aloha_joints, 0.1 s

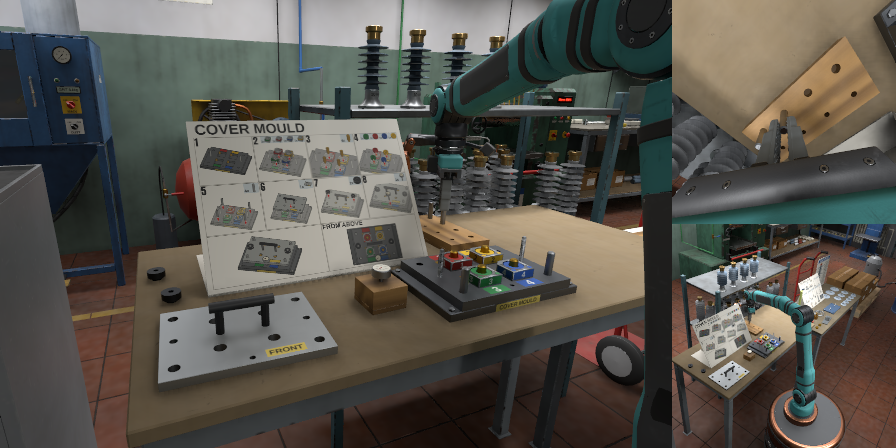R joints 30 11 94 0 75 -75, 667 -358 69, 0 0 -100, -70 71 0, 11. Base. Camera 81 434 315, 75 -60 -30, -62 -78 1
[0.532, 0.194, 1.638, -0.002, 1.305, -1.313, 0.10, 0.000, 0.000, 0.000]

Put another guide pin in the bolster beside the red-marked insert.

[0.546, 0.173, 1.630, -0.002, 1.336, -1.344, 0.00, 0.000, 0.000, 0.000]
